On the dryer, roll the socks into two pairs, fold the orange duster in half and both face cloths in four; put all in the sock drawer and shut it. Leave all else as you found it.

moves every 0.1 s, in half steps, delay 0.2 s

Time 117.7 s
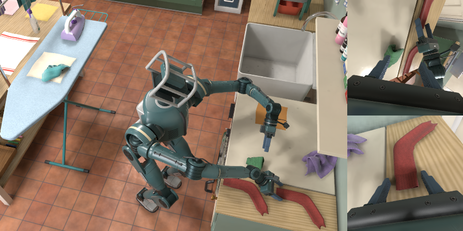C552 R637896438576562482477500403074e524839439 L616873485484571431485430431070e601861589

hold
R500502500
R500504500
R500506500
R500508500
R500500500
hold
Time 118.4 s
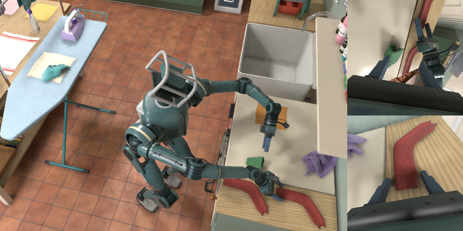C552 R637896438577561482477500403074e523840439 L616873485484571431484429431070e601861589

hold
hold
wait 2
R500500500500500500460
R500500500500500500460
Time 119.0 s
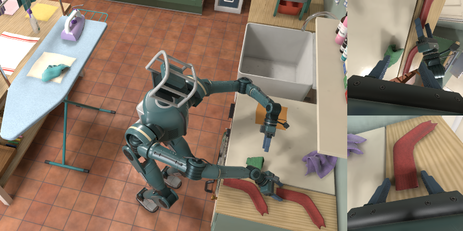C552 R637896438576562482477500403074e524839439 L616873485484571431485430431070e601861589

R500500500500500500460
R500500500500500500460
R500500500500500500460
R500500500500500500490
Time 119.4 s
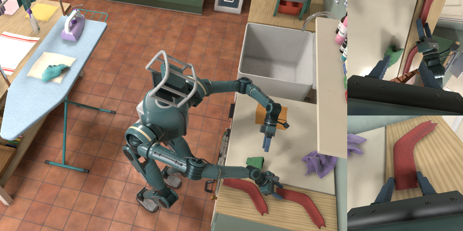C552 R637896438576562482477500403045e523839439 L616873485484571431485430431070e601861589

R500500500500500500490
R500500500500500500490
R500500500500500500490
R500500500500500500490
